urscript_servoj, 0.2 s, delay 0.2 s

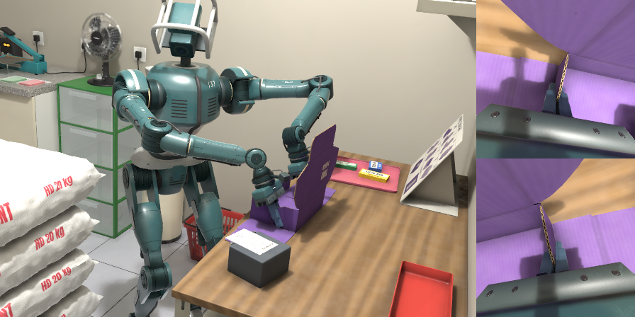R joints 82 6 -93 65 -113 58 -144, 611 59 861, 43 24 -87, 50 -87 0, 3. L joints 105 48 -122 111 -112 69 -82, 496 258 872, 35 19 -92, 49 -87 0, 2. Torso joints 351. Base. Camera 1725 -811 1569, -79 50 -34, 51 86 8
servoj([1.4262, 0.0990, -1.6271, 1.1371, -1.9713, 1.0120, -2.5093]) # right
rq_move(249) # right
servoj([1.8411, 0.8333, -2.1243, 1.9288, -1.9540, 1.2053, -1.4282]) # left
rq_move(250) # left
set_torso([0.351])
set_base([0.000, 0.000, 0.0000])

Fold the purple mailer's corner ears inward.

servoj([1.4296, 0.0745, -1.6570, 1.1911, -2.0802, 1.0780, -2.2247]) # right
rq_move(255) # right
servoj([1.8367, 0.8872, -2.1280, 1.8476, -1.9329, 1.0838, -1.7125]) # left
rq_move(255) # left
